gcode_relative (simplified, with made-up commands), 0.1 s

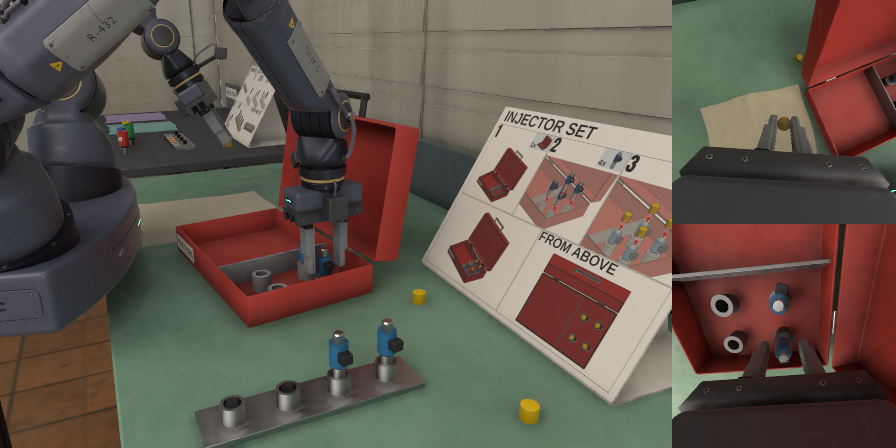R 470 -77 55, 0 0 -100, 93 37 0, 42. L 322 308 185, 50 -5 -87, -10 -100 0, 18. Base. Camera 364 -840 382, 15 93 -33, 99 -17 -1

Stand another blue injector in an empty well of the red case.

T2 G91 G1 X0.0 Y0.0 Z0.0 A0.0 B0.0 C0.0 S9.9
